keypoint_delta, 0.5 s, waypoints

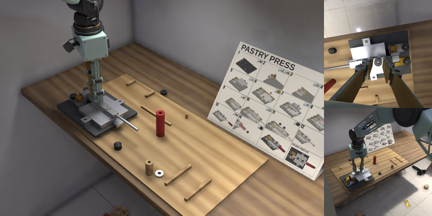R -231 737 1075, 0 100 0, -45 -1 89, 33. Base. Camera 844, 0 60 80, 100 0 0

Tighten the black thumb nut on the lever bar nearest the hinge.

R500499500481500528519500472
